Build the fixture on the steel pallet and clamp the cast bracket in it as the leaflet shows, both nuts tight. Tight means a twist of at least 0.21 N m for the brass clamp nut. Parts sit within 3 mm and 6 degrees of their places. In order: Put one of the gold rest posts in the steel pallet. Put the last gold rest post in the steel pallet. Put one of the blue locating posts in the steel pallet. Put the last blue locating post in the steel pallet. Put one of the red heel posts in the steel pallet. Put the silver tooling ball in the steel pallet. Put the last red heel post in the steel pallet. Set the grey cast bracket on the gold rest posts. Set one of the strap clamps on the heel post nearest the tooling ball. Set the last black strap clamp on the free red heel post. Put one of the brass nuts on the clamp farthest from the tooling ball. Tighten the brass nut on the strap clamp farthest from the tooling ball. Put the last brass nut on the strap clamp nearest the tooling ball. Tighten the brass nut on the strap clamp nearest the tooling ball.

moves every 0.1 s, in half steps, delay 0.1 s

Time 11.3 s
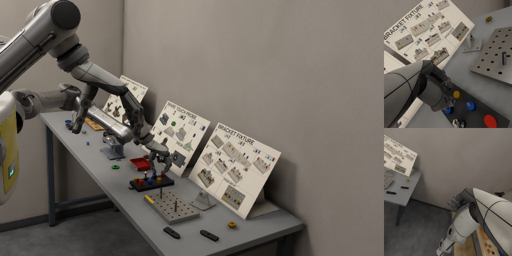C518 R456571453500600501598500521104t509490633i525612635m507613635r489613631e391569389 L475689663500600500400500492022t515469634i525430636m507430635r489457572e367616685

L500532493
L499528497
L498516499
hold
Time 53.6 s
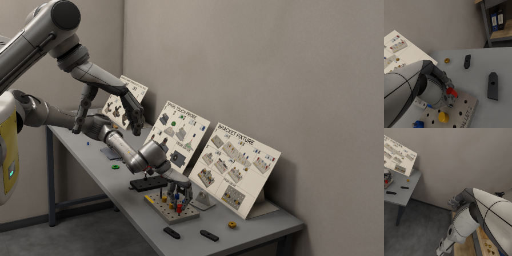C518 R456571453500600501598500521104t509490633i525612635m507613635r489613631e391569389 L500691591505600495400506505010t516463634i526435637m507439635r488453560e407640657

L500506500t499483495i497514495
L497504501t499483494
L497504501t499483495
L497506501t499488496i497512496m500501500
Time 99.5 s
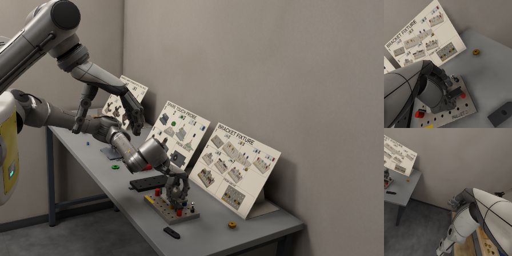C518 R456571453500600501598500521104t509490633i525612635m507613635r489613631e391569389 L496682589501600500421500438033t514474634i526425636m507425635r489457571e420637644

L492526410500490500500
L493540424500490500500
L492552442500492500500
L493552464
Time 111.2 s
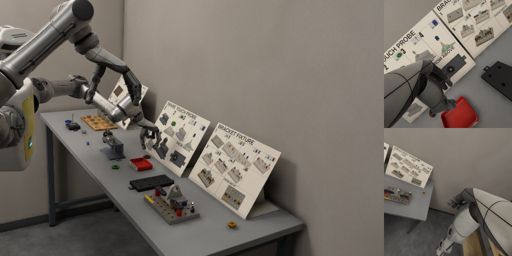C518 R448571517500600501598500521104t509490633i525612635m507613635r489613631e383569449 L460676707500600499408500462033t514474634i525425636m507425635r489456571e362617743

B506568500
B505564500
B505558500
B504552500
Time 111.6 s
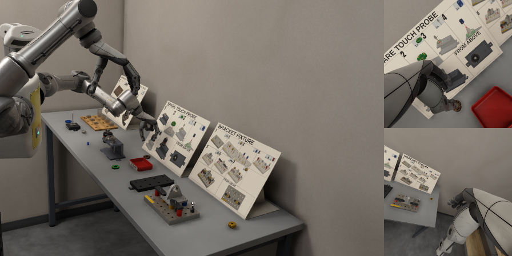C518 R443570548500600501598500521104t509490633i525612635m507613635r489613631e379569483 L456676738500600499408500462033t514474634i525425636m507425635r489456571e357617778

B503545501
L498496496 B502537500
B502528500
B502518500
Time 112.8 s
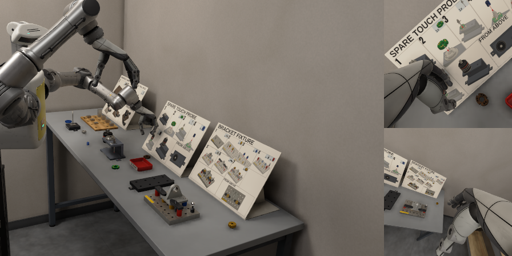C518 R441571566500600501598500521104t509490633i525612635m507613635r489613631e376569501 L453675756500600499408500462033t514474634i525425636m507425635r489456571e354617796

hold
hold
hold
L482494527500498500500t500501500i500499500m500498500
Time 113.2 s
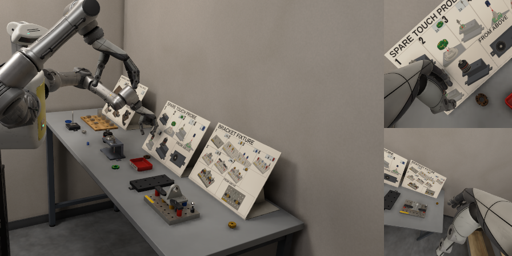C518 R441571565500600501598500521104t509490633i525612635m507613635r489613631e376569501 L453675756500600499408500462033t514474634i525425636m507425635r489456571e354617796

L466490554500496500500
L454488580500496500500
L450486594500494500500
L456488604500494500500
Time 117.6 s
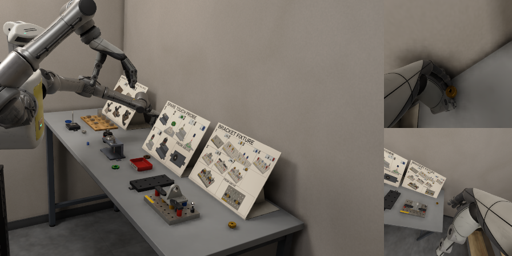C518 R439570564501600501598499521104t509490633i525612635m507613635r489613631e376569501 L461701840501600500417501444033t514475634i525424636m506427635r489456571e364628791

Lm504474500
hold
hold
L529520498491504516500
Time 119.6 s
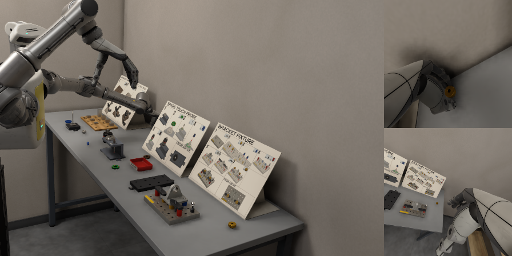C518 R441571564500600501598500521104t509490633i525612635m507613635r489613631e376569501 L461701839499600498429498430036t514475634i526423636m509422635r489456571e363627791

L507480508494426506500m497480500
L508484507495426504500m498484500
L509490505498428503500m499491500
L507496500498440503500m500499500e571506460
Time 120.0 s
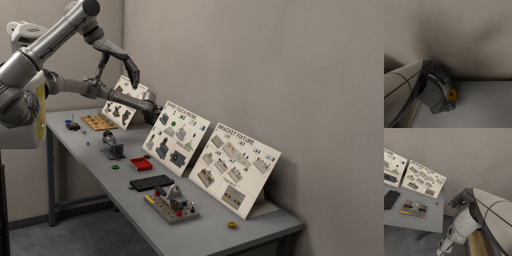C518 R441571566500600501598500521104t509490633i525612635m507613635r489613631e376569501 L463698841500600496473496404045t514475634i526423636m506404635r489456571e373629786

L505496496498456503500m500514501
L502494497501476503500m501518500
L500496496m501515500
Lm500508500
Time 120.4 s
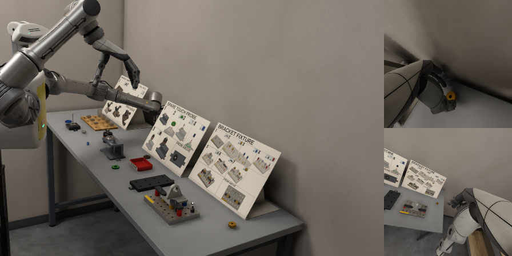C518 R441571565500600501598500521104t509490633i525612635m507613635r489613631e376569501 L463698841500600495494495400038t514475634i526423636m507419636r489456571e380629782

Lm500503500
hold
hold
L497498498
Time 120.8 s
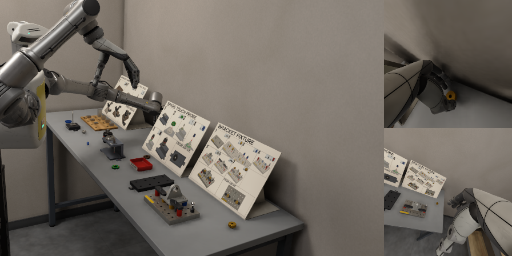C518 R441571565500600501598500521104t509490633i525612635m507613635r489613631e376569501 L463698841499600495494495400035t514475634i526423636m507424636r489456571e380630782

hold
hold
hold
L489498496505504499500
L482498492510510499500
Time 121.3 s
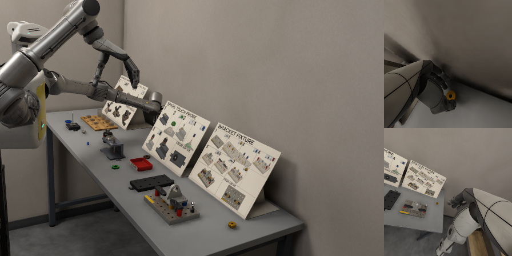C518 R441571565500600501598500521104t509490633i525612635m507613635r489613631e376569501 L463698841499600495493495400035t514475634i526423636m507424636r489456571e380630782

L483504493508508498500
L492508498
L498514499
L500516500
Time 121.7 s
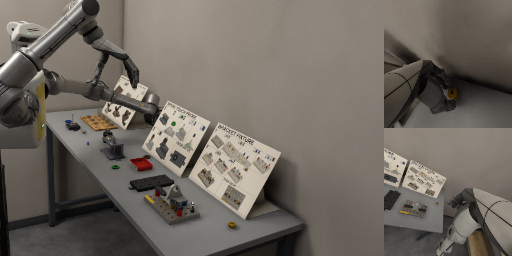C518 R441570565500600501598500521104t509490633i525612635m507613635r489613631e376569501 L461699840500600500489500401035t514475634i526423636m507424636r489456571e374630785

hold
hold
hold
L497498498
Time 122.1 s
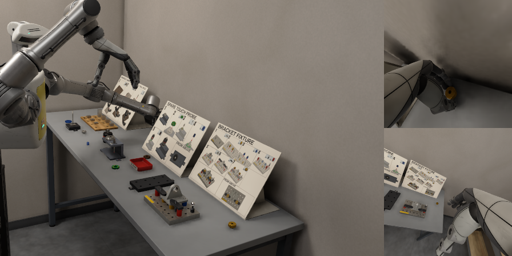C518 R441571565500600501598500521104t509490633i525612635m507613635r489613631e376569501 L461701840500600500489500401035t514475634i526423636m507424636r489456571e375631784

Lt500498500i500503500m500503500
Lt501495500i500507500m500506500
hold
Lt501495500i500507500m500506500
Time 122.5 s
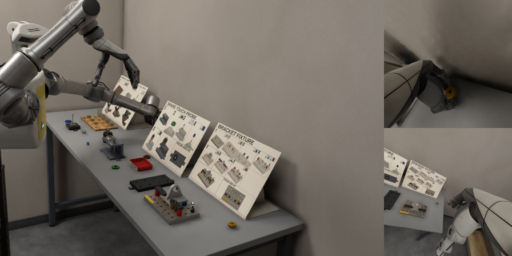C518 R441571565500600501598500521104t509490633i525612635m507613635r489613631e376569501 L461701840500600500489500401028t515472634i526428636m507428636r489456571e375631784

Lt500500499i500502500m500506500
Li500502499m500506500
Lt500499500i500504499m500501500
Lt501493499i499506499m500501499
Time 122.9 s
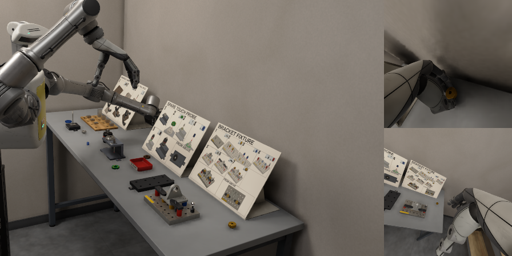C518 R441571565500600501598500521104t509490633i525612635m507613635r489613631e376569501 L461701840500600500489500401025t515473634i526430636m507433636r489456571e375631784

Lt501488498i499506499m500502498r500500497
Lt501489498
L498494499t501489498m500503499r500500497
L495478497t501490498i499506498r500500497
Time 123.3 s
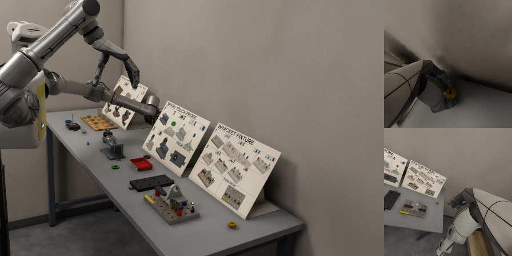C518 R441571565500600501598500521104t509490633i525612635m507613635r489613631e376569501 L461701840500600500489500401022t515471634i526431636m507433635r489456568e375631784

L486460492500502500500t501490498i499507498r500500497
L458452476500508500500
L431454460500512500500t501489497m499504498r500499497
L415462446500512500500t501488497i499508498e397454547
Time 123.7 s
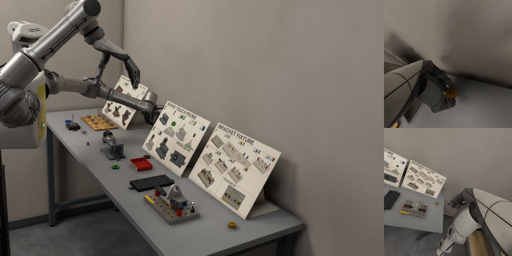C518 R441571565500600501598500521104t509490633i525612635m507613635r489613631e376569501 L454693835501600501484501401022t515471634i526431636m507433635r489456565e362626792

L413472438497512501500t501487497m500505498r500499497e407452536
L417480431496514502500t501488497i498509497e415452527
L422484427496514502500t501488497r500499498e426456520
L430486421496514502500t501488497e439458513
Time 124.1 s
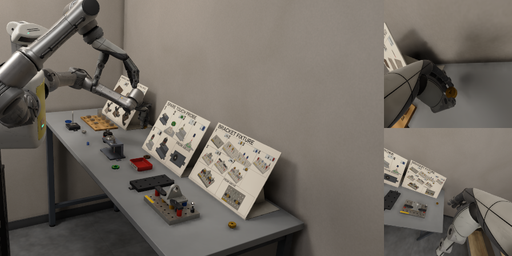C518 R441570565500600501598500521104t509490633i525612635m507613635r489613631e376569501 L439689824501600501476501403021t515470634i526431636m507434635r489455562e347618797

L437488413497514501500t501488497m499503499r499499499
L446490406497514501500t501488497
L456492401496512502500t501488497r500499499
L474492397498512503500t501487497
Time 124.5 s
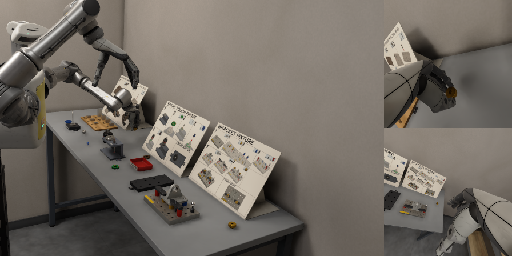C518 R441571565500600501598500521104t509490633i525612635m507613635r489613631e376569501 L428686805501600501467501406021t515470634i526431636m506434635r489454560e335610799

L489494395499514502500t501487497
L506496393499514502500t501487497i499509498
L519496395497514501500t501487497e548534493
L533496399497514501500t500488497
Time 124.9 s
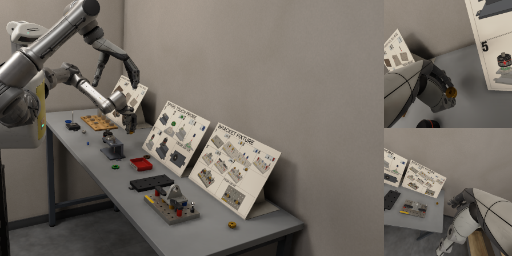C518 R441571565500600501598500521104t509490633i525612635m507613635r489613631e376569501 L428685781501600501457501410021t515470634i526431636m506434635r489453560e339615798

L543498402499512502500t500488497
L550498406499512502500t500488497
L557498410499514502500t500488497
L560498417498514499500t500488497e585540466
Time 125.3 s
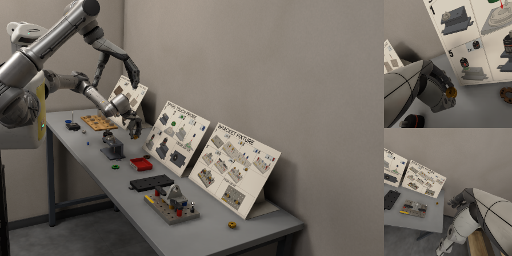C518 R441571565500600501598500521104t509490633i525612635m507613635r489613631e376569501 L436685764500600500450500413021t515470634i526431636m506434635r489453560e350623796

L558500427498512499500t500488497e577530466
L546500444500510500500t500488497
L534500462500506500500t500488497m501503499
L516498479t500488497
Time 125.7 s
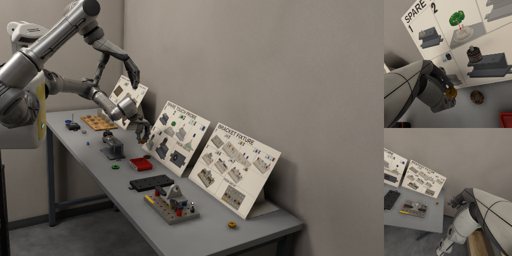C518 R441571565500600501598500521104t509490633i525612635m507613635r489613631e376569501 L449685750499600500443500418021t515470634i526431636m506434635r489453560e368631788

L503496495499502497500t500488497
Lt500488497
L497498501t500488497
Lt500488497
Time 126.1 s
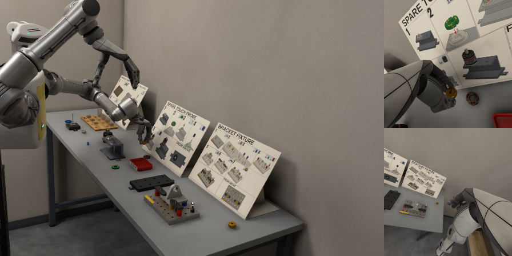C518 R441571565500600501598500521104t509490633i525612635m507613635r489613631e376569501 L449685749500600500442500418021t515470634i526431636m507434635r489453560e368631788

Lt500488497 B500495501
Lt500488497 B501487501
Lt500488497 B503477501
Lt500488497 B504468500
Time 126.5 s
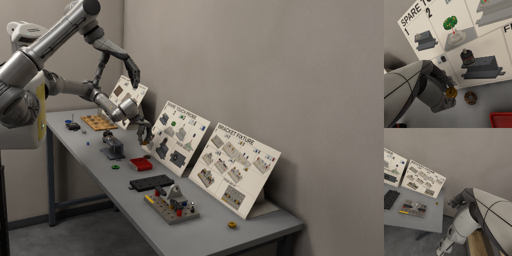C518 R442570564500600500598500521104t509490633i525612635m507613635r489613631e377569499 L450686747500600499443500418021t515470634i526431636m507434635r489453560e368631786

Lt500488497 B505459500
Lt500488497 B506451501
Lt500488497 B508444501
Lt500488497 B508438501
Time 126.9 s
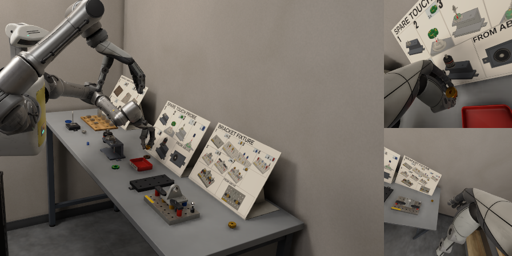C518 R448571546500600501598500522104t509490633i525612635m507613635r489613631e383569483 L456685729500600500443500418021t515470634i526431636m507434635r489453560e374631770

Lt500488497 B508434501
Lt500488497 B508431501
Lt500488497 B509429501
Lt500488497 B509429501
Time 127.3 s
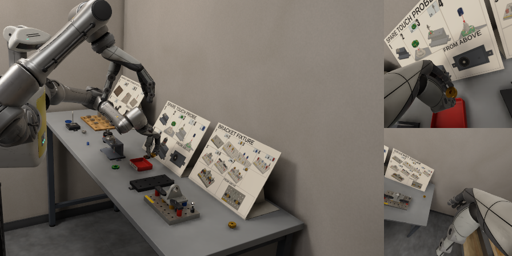C518 R458571520500600501598500522104t509490633i525612635m507613635r489613631e392569458 L465685703500600500443500418021t515470634i526431636m507434635r489453560e382631745

Lt500488497 B509430501
Lt500488497 B508433500
Lt500488497 B508437501
Lt500488497 B508442501
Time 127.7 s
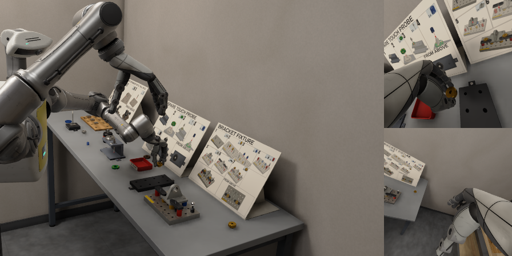C518 R469571489500600501598500522104t509490633i525612635m507613635r489613631e405569425 L476685673500600500443500418021t515470634i526431636m507434635r489453560e394631712

Lt500488497 B507448501
Lt500488497 B505455500
Lt500488497 B504463500
Lt500488497 B504473500
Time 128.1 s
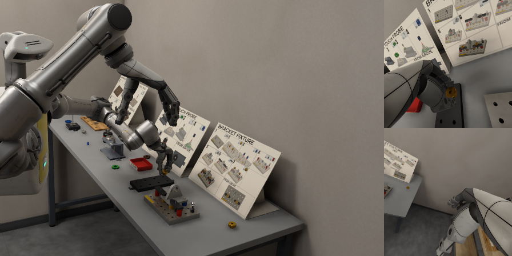C518 R475571473500600501598500522104t509490633i525612635m507613635r489613631e410569410 L482685656500600500443500418021t515470634i526431636m507434635r489453560e399631697

Lt500488497 B503482500
Lt500488497
Lt500488497
Lt500488497
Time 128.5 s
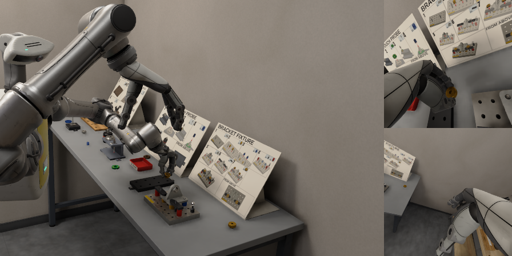C518 R477571467500600501597500522104t509490633i525612635m507613635r489613631e413569402 L484685650500600500443500418021t515470634i526431636m507434635r489453560e402631689

Lt500488497
Lt500488497
Lt500488497
Lt500488497
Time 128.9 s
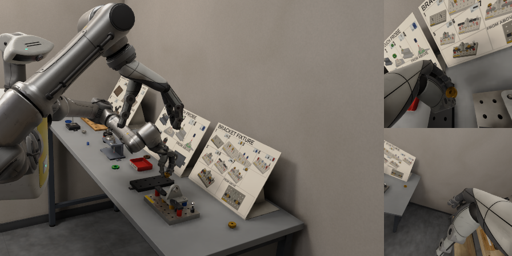C518 R477571467500600501598500522104t509490633i525612635m507613635r489613631e413569402 L484685651500600500443500418021t515470634i526431636m507434635r489453560e402631689

Lt500488497
Lt500488497
Lt500488497
Lt500488497
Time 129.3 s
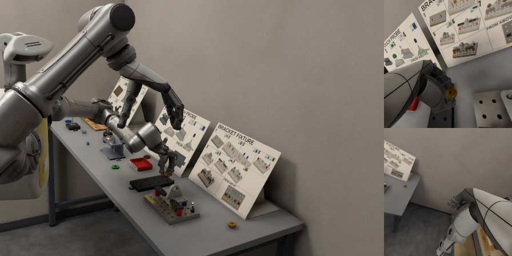C518 R477571467500600501598500522104t509490633i525612635m507613635r489613631e413569402 L484685651500600500443500418021t515470634i526431636m507434635r489453560e402631689

L497494489500502500500t500488497
L493488464500508500500t500488497i498510497
L489480436500514500500t500488497
L486476413500520500500t500488497
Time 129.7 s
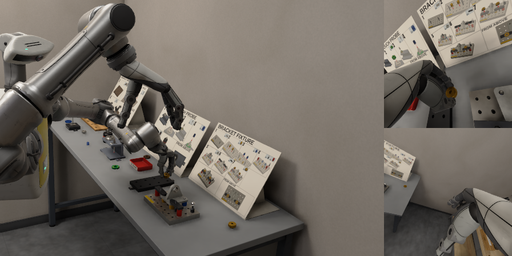C518 R477571467500600501598500522104t509490633i525612635m507613635r489613631e413569402 L483684646500600500440500420021t515470634i526431636m507434635r489453560e403631689

L485476401500522500500t500488497e547512471
L485482401500522500500t500488497e551512467
L489496420499518502500t500488497e542512471
L492514454499512502500t500488497e521518480
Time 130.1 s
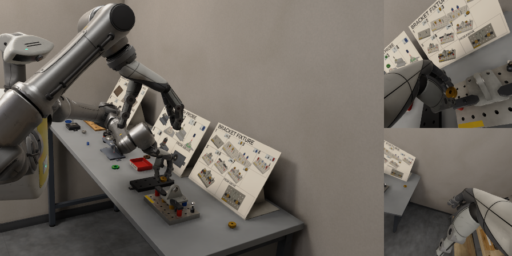C518 R477571467500600501598500522104t509490633i525612635m507613635r489613631e413569402 L481680625500600500428501431021t515470634i526431636m507434635r489453560e414635682

L495520481t500488497
Lt500487497
L496502500t500487497
L497498501t500488497
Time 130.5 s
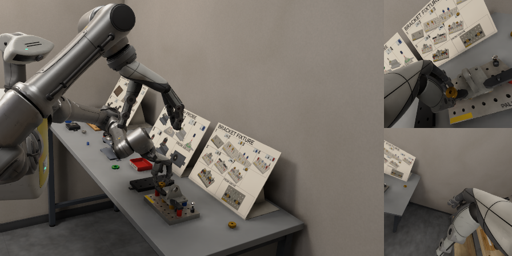C518 R477571467500600501598500522104t509490633i525612635m507613635r489613631e413569402 L480683622500600500426500432021t515470634i526431636m507434635r489453560e414637680

Lt500487497
Lt500487497
Lt500487497
L498498503t500487497
L500498504t500487497
Lt500487497
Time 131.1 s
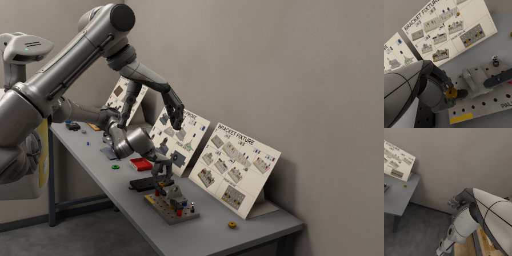C518 R477571467500600501598500522104t509490633i525612635m507613635r489613631e413569402 L480683622500600500426500432021t515470634i526431636m507434635r489453560e414637681

Lt500487497m500502499
Lt500487497
Lt500487497
L496500502t500487497
L495502501t500487496
L495504501t500487496
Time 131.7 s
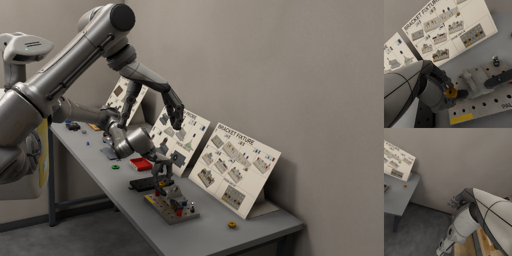C518 R477571467500600501598500522104t509490633i525612635m507613635r489613631e413569402 L480683622500600500426500432022t515470634i526431636m507433635r489453560e414637681

L496504502t500487497
L499504502t500488497
L499504502t500488497
L497506501t500487497
